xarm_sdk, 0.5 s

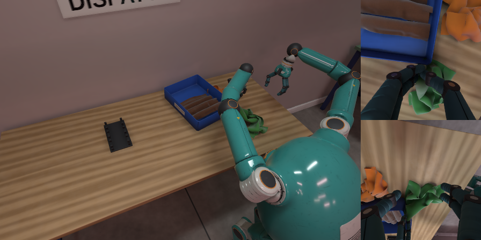R 473 -349 178, -1 24 -97, -100 -1 0, 80, tips 0 -49 145, 12 48 146, -12 48 146. L 554 -133 115, 9 0 -100, 11 -99 1, 0, tips 0 6 145, 12 0 145, -12 -4 148. Base. Camera -80 674 977, 57 -39 -72, -55 -84 1
right.set_servo_cartesian([473.0, -348.9, 177.9, 179.8, 14.1, -89.2])
right.set_gripper_position(539)
right.move_thumb(0.0, -49.1, 145.2)
right.move_index(11.5, 47.8, 146.4)
right.move_middle(-11.5, 48.1, 146.5)
left.set_servo_cartesian([554.1, -133.1, 114.6, 179.3, -5.3, 6.1])
left.set_gripper_position(0)
left.move_thumb(0.0, 5.8, 144.5)
left.move_index(11.5, 0.0, 144.7)
left.move_middle(-11.5, -4.2, 148.4)
base.move(0.0, 0.0, 0.0)

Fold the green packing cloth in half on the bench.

right.set_servo_cartesian([473.0, -348.9, 178.0, 179.9, 14.1, -89.2])
right.set_gripper_position(543)
right.move_thumb(0.0, -49.2, 145.2)
right.move_index(11.5, 48.1, 146.4)
right.move_middle(-11.5, 48.7, 146.1)
left.set_servo_cartesian([562.4, -133.7, 125.6, 179.3, -5.3, 6.1])
left.move_thumb(0.0, -6.3, 138.6)
left.move_index(11.5, 7.1, 141.4)
left.move_middle(-11.5, 11.0, 141.0)
base.move(0.0, 0.2, 0.0)
